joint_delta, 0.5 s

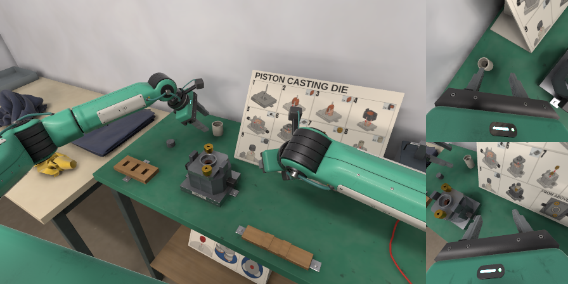R joints 76 52 -82 123 -131 63 52, 605 -149 152, 62 30 -73, 43 -90 0, 70. L joints 73 30 -72 73 -105 58 -40, 804 131 110, 44 -40 -81, -90 -27 -35, 58. Torso joints 642. Base. Camera 89 -202 622, 73 32 -61, 34 -94 -9

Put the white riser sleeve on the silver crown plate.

L435485570423515385730500 B500500500
